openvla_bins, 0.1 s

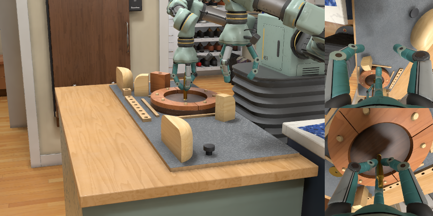R 85 -80 1691, 0 97 25, -77 16 -62, 8, tips 0 -11 146, 12 6 146, -10 6 146. L 210 -97 1332, 0 96 28, -56 23 -80, 75, tips 0 46 147, 39 -23 146, -39 -23 146. Base. Camera 479, 0 -96 -28

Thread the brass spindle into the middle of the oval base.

128 128 128 128 168 139 0 128 128 128 128 128 128 128 128 128 128 128 128 128 128 128 135 128 128 128 128 128 128 128 128 128 128 128 128
